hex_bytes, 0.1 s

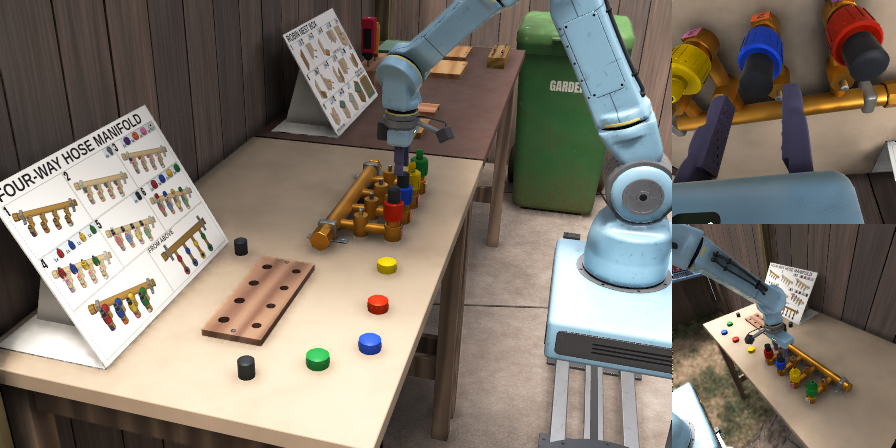R 123 538 1362, 0 100 1, -30 1 -96, 41. Camera 662, 0 44 90, 100 0 0

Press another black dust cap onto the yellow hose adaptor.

7418A07CF8007FE7CC6F8
